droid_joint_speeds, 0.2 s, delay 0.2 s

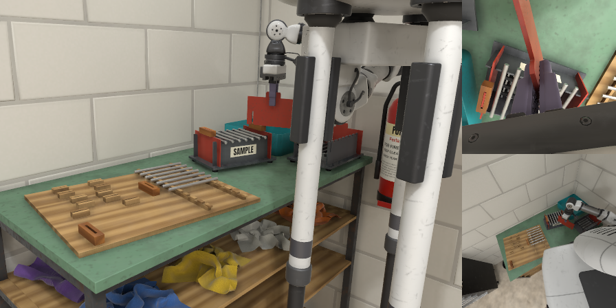R joints 78 104 -66 128 116 -99 15, 573 -60 239, 0 0 -100, -64 77 0, 4. Torso joints 688. Base. Camera -523 687 413, 85 -46 -26, -47 -88 2

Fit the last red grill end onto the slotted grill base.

[0.50, 0.06, -0.24, -0.33, -0.15, 0.09, -0.35, 1.00, 0.001, 0.000, 0.000, 0.00]
